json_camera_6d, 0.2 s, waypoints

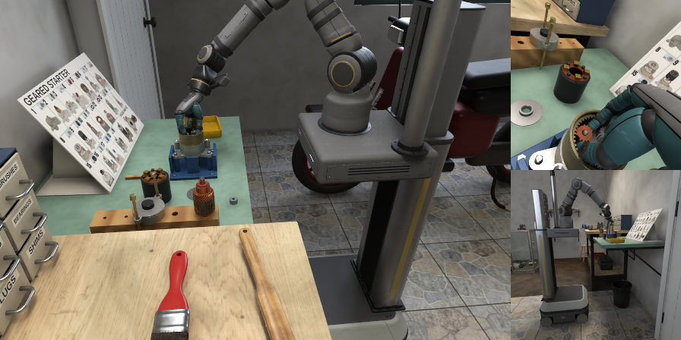R -173 -98 995, 18 95 25, -85 28 -45, 8, tips 13 25 104, 13 54 105, 5 37 62. Base. Camera 1379, 0 -85 -53
{"arm": {"position": [-0.173, -0.098, 0.995], "rotation": [0.500, 0.136, -0.855, -0.848, 0.278, -0.452], "gripper": 0.008, "thumb": [0.013, 0.025, 0.104], "index": [0.013, 0.054, 0.105], "middle": [0.005, 0.037, 0.062]}, "base": [0.000, 0.000, 0.000]}

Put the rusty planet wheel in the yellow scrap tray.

{"arm": {"position": [-0.172, -0.097, 0.995], "rotation": [0.500, 0.135, -0.855, -0.848, 0.278, -0.452], "gripper": 0.005, "thumb": [0.013, 0.029, 0.103], "index": [0.014, 0.050, 0.104], "middle": [0.005, 0.036, 0.061]}, "base": [0.000, 0.000, 0.000]}
